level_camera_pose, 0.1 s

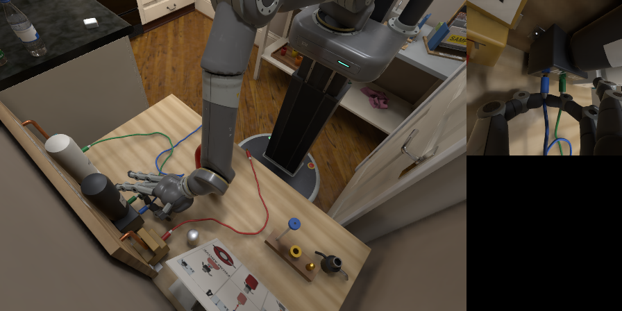R -206 738 275, -73 68 -4, -59 -61 52, 0, tips 0 -13 156, 30 99 174, 0 10 157, -30 103 173. Camera 792, 7 84 54, 100 -8 0
R449685319427568496441439552000t500500500i500500500m500500500r500500500

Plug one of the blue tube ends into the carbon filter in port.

R446684316426567496441438552000t500520489i500496502m500469480r500504498
